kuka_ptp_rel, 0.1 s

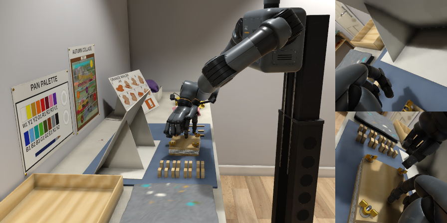R joints 5 59 -61 122 15 -33 24, 374 -110 62, 3 3 -100, 65 76 5, 48, tips 16 2 123, 27 89 125, 6 44 75, -13 41 67. L joints 59 25 -96 101 38 -101 149, 456 23 93, -2 1 -100, -61 -79 0, 15, tips 17 -24 108, 26 -68 109, 6 -44 75, -13 -40 67. Torso joints 798. Base. Camera 595 1338 557, -8 -96 -26, -100 9 -2

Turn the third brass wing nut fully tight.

R: GRIP(49.0)
L: PTP_REL {A1 -0.70, A2 -0.88, A3 0.57, A4 -1.28, A5 0.55, A6 -0.70, A7 1.42}
L: GRIP(14.6)
